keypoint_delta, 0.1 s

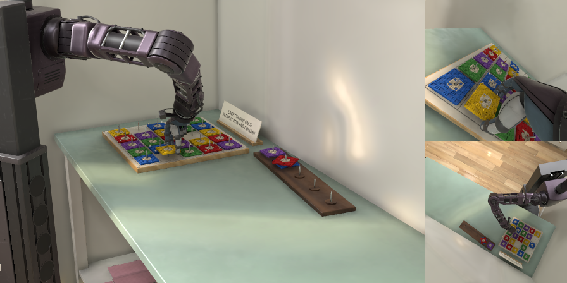R -122 674 1813, -2 100 -2, -39 1 92, 55, tips 13 6 104, 20 73 105, 5 74 105, -9 35 50, -18 34 45. Base. Camera 717, 0 34 94, 100 1 0

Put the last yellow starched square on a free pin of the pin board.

R500506500495499513506499486t499507500i501497500m500496500r500500500l500500500
